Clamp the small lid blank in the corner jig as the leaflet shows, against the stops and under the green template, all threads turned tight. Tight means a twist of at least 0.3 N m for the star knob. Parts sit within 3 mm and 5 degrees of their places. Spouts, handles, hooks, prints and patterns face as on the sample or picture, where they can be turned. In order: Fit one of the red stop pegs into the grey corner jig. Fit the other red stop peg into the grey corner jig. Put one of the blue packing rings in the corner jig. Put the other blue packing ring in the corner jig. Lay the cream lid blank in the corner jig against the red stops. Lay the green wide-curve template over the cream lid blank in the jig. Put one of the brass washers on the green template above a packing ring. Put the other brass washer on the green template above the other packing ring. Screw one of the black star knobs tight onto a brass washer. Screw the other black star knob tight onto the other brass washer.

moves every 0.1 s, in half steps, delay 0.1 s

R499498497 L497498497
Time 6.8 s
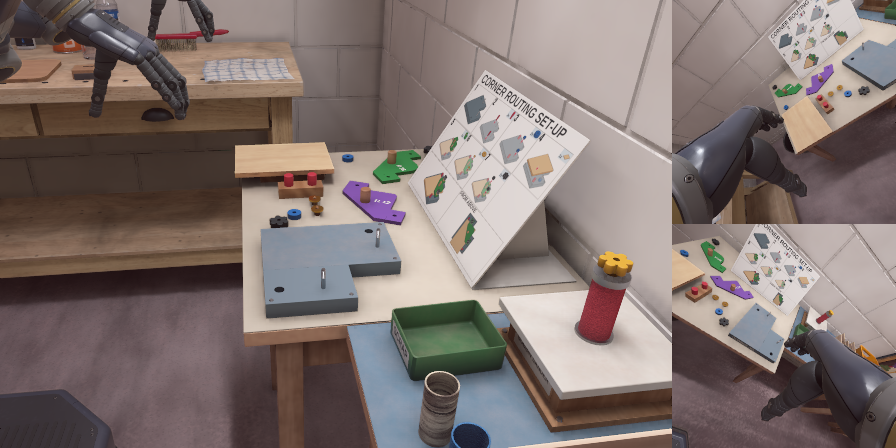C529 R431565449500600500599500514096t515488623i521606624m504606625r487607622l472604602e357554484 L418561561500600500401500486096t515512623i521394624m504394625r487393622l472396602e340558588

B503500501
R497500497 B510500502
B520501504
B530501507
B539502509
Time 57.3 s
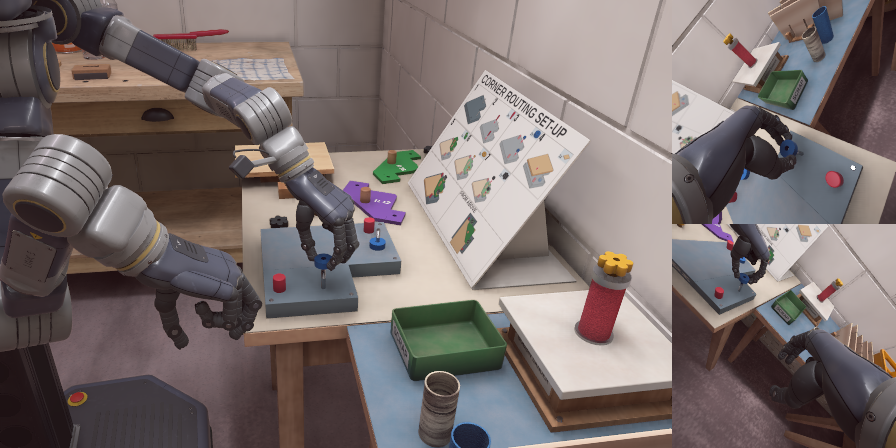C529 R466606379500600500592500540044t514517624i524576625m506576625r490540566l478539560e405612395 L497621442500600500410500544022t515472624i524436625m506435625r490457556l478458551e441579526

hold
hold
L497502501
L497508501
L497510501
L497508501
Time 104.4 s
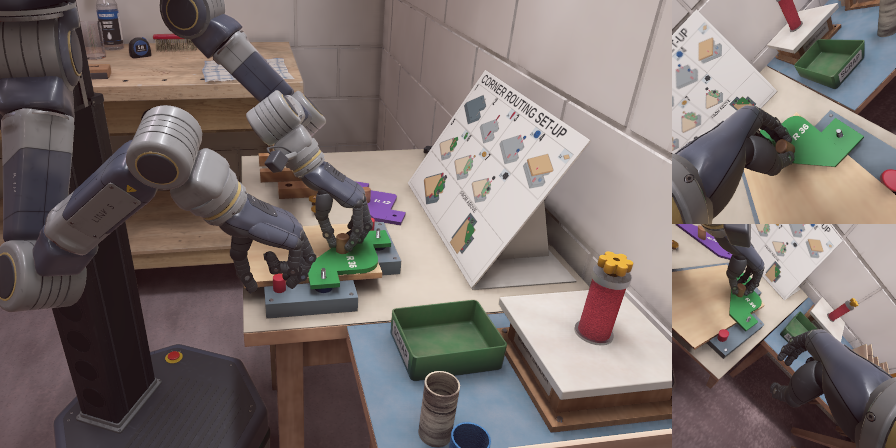C529 R481608408499600501592500538037t515521624i524573625m506573625r490540566l479539560e403608409 L504626462502600493401503514014t514466624i522439626m505435625r487444622l472442609e480600545

L492500498500530500500e505496524
L496500496500526500500e506494518
L500500492500514500500
L502498494498502500500
L506498498498496500500
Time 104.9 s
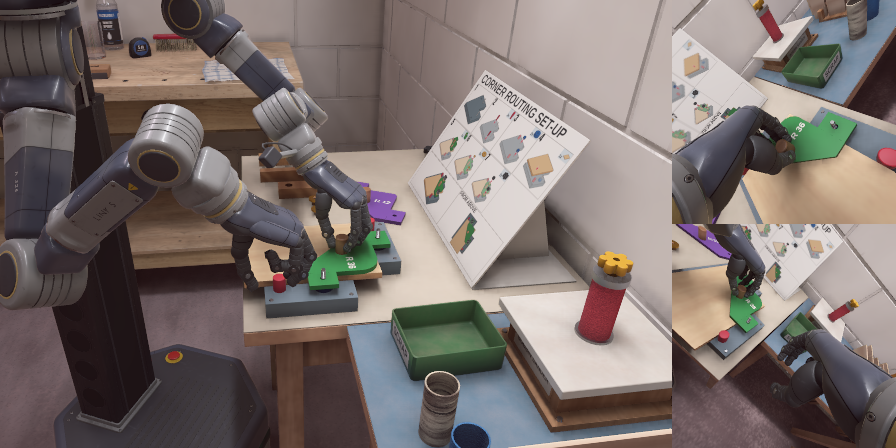C529 R481608409499600500592500538037t515521624i524573625m506573625r490540566l479539560e403608409 L504626462500600493405503532014t516466625i521438626m505436625r487444622l472442609e481599549

L506500502498488500500
L504500504500484498500
L500502504500488498500
L496504502
hold
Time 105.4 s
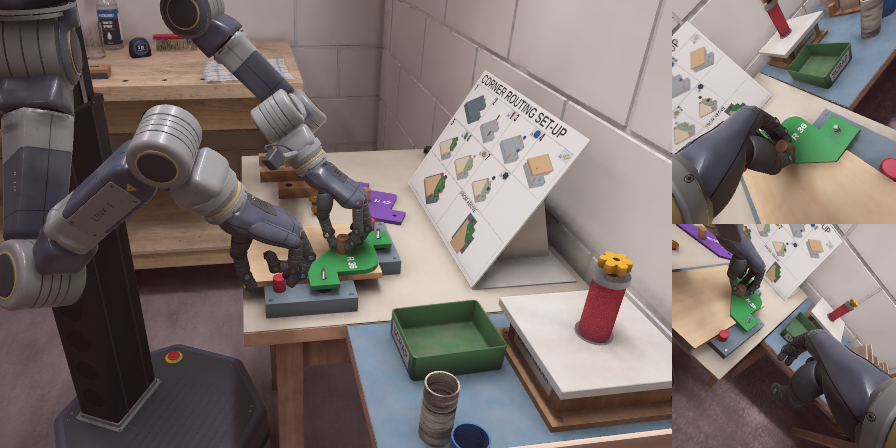C529 R480608408500600501592500538037t515521624i524573625m506573625r490540566l479539560e403608409 L504626462501600493403503523014t516466625i522439626m505436625r487444622l472442609e481600548

hold
hold
hold
L498506506494502498500
L496508508488502496500
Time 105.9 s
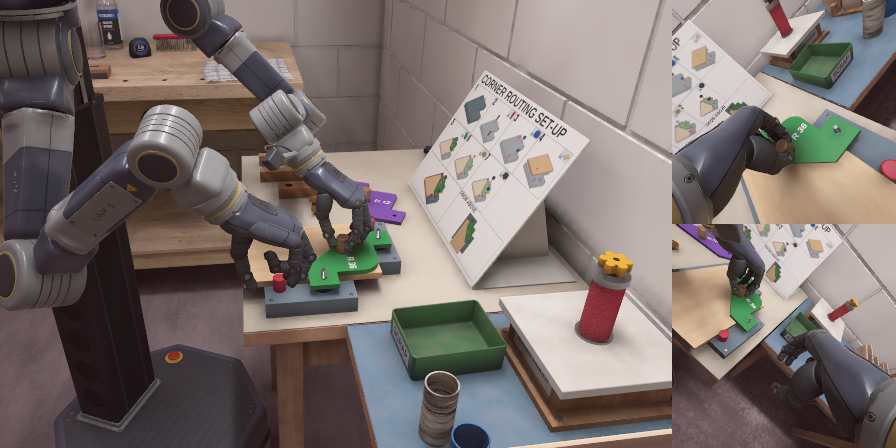C529 R481608408499600501592500538037t515521624i524573625m506573625r490540566l479539560e403608409 L504626462502600492403504523014t515466625i522439626m505436625r487444622l472442609e481600547

L498508508490502498500
L500508506496502500500
L500508502500502500500
hold
hold
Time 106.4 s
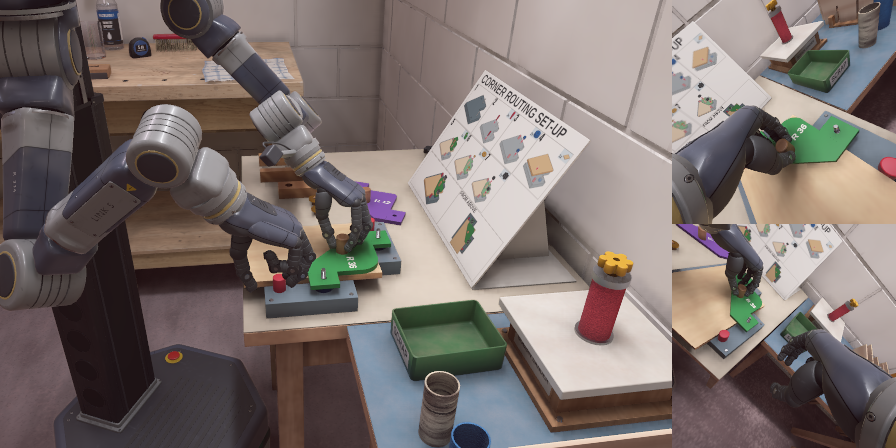C529 R480608408500600501592500538037t515521624i524573625m506573625r490540566l479539560e403608409 L504626462503599486403506525014t516466625i522439626m505436625r487444622l472442609e478602552

L498506504500498500500
hold
hold
Lt503478492i498516494m500508498
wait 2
L498504502
L498500502
L500500502
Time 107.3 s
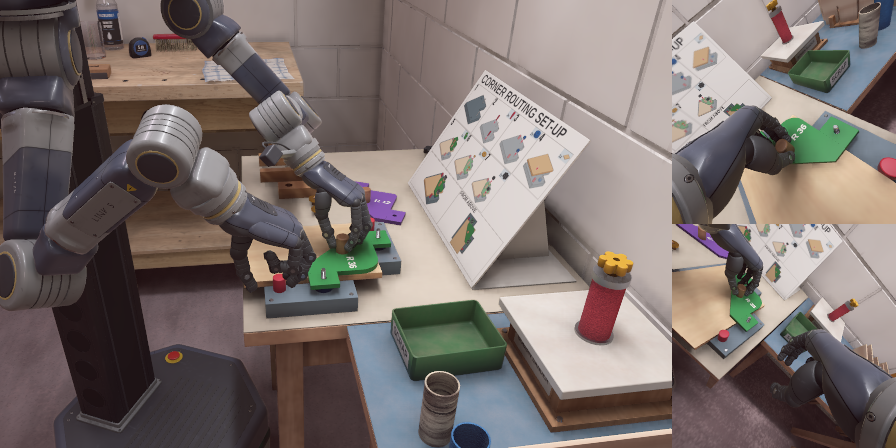C529 R480608408500600501592500538037t515521624i524573625m506573625r490540566l479539560e403608409 L504626462503599486403506525014t515466625i521438626m504436625r487444622l472442609e478602551

L502502502500502500500
hold
L502502502500502500500
L502504502
hold
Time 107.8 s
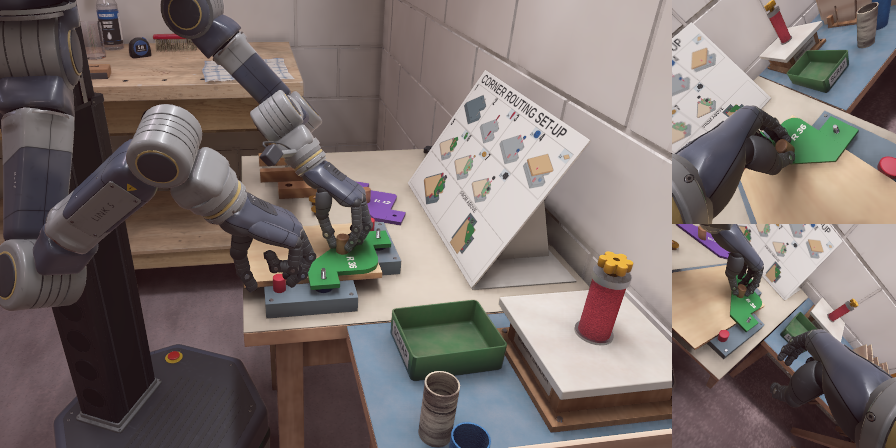C529 R480608408500600501592500538037t515521624i524573625m506573625r490540566l479539560e403608409 L504626462502599487404506526014t515466625i520438626m504436625r487444622l472442609e478602551

L500506502
L500506502500498500500
hold
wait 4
L498502502500496500500t501489497i500508498m500504499
L498498502500494500500t500499500i500501500m500501500e506494496
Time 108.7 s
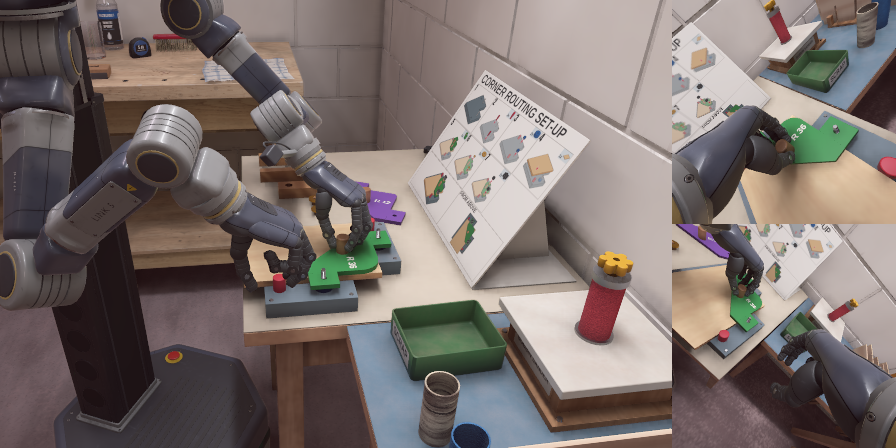C529 R480608408500600501592500538037t515521624i524573625m506573625r490540566l479539560e403608409 L504626462503599487404506526014t515466625i520438626m504436625r487444622l472442609e478602551

L498498502t500502500i500499500m500499500r500498500l500498500
L498498502500502500500t500503500i499498500m500497500r500497500l500497500
Lt501503500i499496500m500496500r500495500l500495500
L500498504498502500500t501509499i500492499m500492499r500490500l499489500
L500498502t500508499m500494499r500490500l500488500
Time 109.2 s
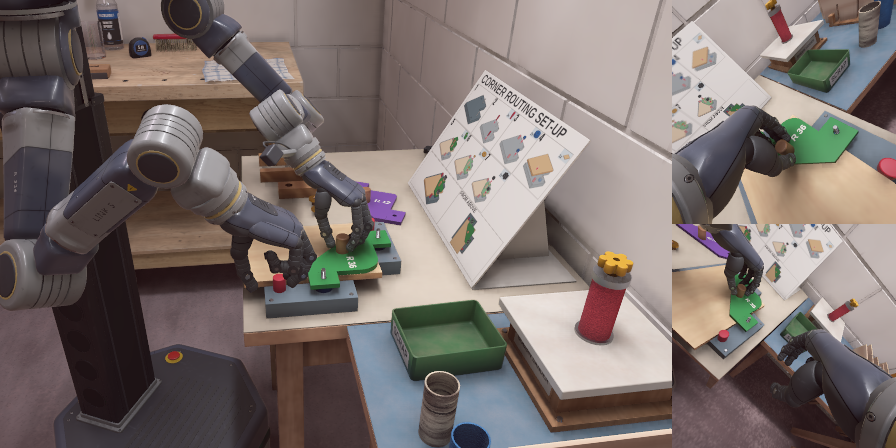C529 R481608408499600501592500538037t515521624i524573625m506573625r490540566l479539560e403608409 L504626462502599487403506525022t515470625i520434626m504432626r487440622l472437609e479601551

Lm500499500r500491500
Li501499500
hold
hold
R500488518 L498474504t500502500i500498500m500498500r500498500l500498500
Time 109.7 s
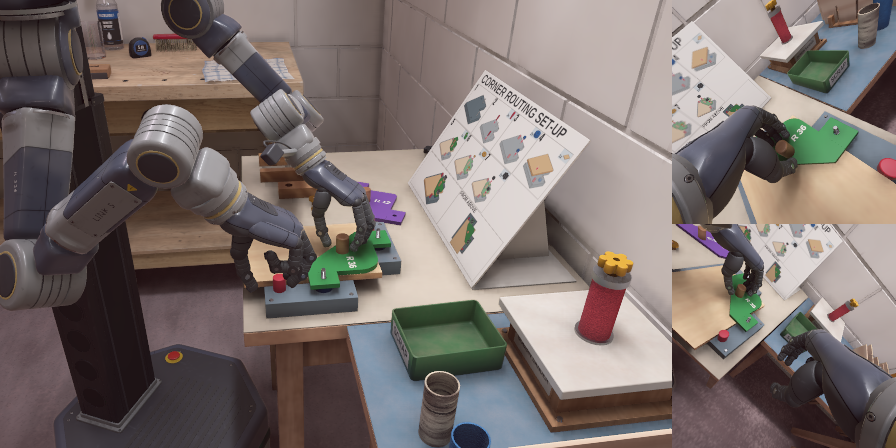C529 R481608408499600501592500538037t515521624i524573625m506573625r490540566l479539560e403608409 L504626462502599486403506525033t515477624i521429625m504429625r487429622l472427609e479601551

R503480538500498500500 L498452510500502498500
R505490568500494500500 L501450540502504500500i500499500
R508506594500492500500 L506460576502506500500e497500556
R508514606500492500500 L506472598502508500500e482508580
R508518608500492498500 L506482606504508500500e466512587
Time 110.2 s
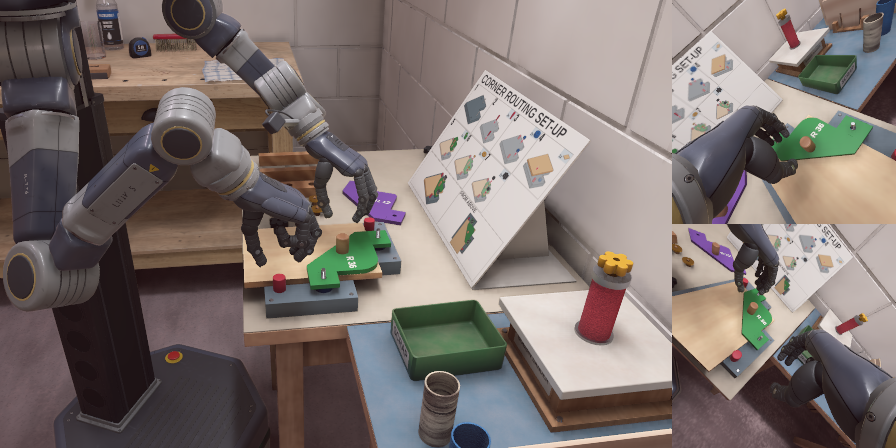C529 R482607425499600501591500542037t515521624i524573625m506573625r490540566l479539560e406610411 L505616473503599487404506529037t515479624i521427625m504427625r487427622l472425609e480600557

R508520606500492498500 L506488606504508500500e454512587
R508518604500494500500 L504490604504508500500e446510585
R508518604500494500500 L506490602504508502500e442506579
R510520604500492500500 L506488604504506502500e438502575
R510518604500492498500 L506488604504506500500e434498571
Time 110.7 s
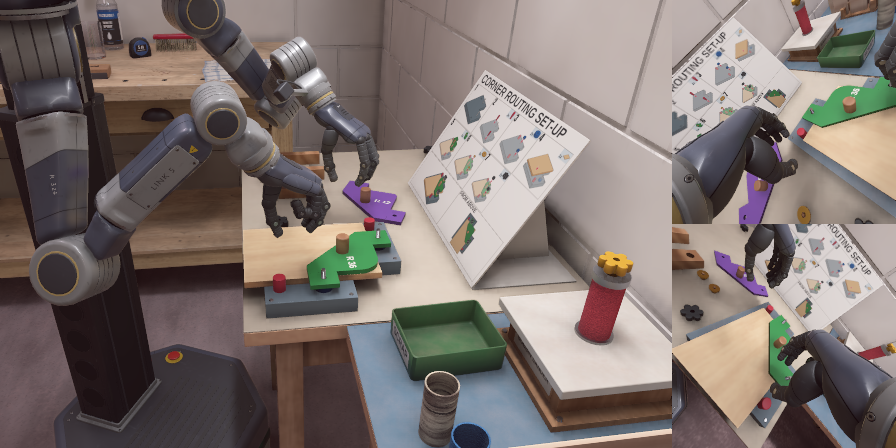C529 R485613454499600500587500549037t515521624i524573625m506573625r490540566l479539560e410613420 L507612502501599490407505536037t515479624i521427625m504427625r487427622l472425609e467603580

R508518604500492498500 L506490604504508500500e429492568
R508518604500492500500 L508488604504508500500e429490560
R508520602500492500500 L506488606504508500500e429486552
R508520602500492498500 L506488604504508500500e431484546
R508518602502492498500 L506488604502506500500e435480539
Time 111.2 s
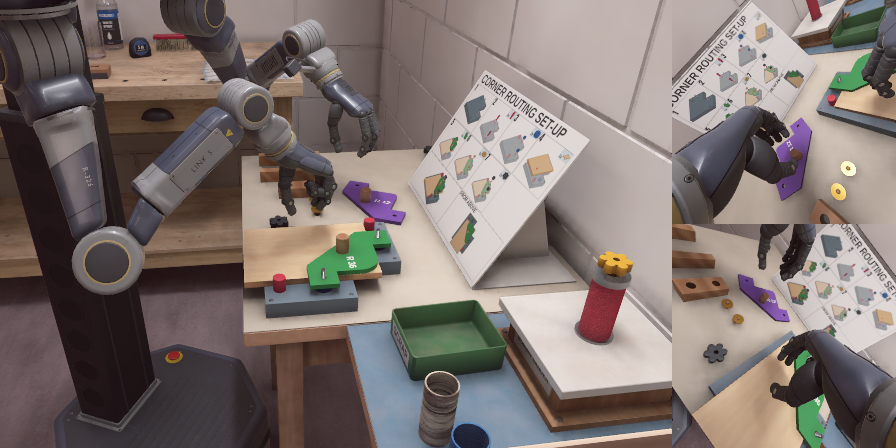C529 R488619483499600499583501555037t515521624i524573625m506573625r490540566l479539560e421612424 L509609531501600493410504543037t515479624i521427625m504427625r487427622l472425609e447601597

R510518602502492498500 L506490604502506500500e443480531
R508518602500492498500 L506490604504508500500
R508520600500494498500 L506488602504508500500
R508522592502494500500 L504488602504508500500e470490509
R505524564 L504488602504508500500e490508490
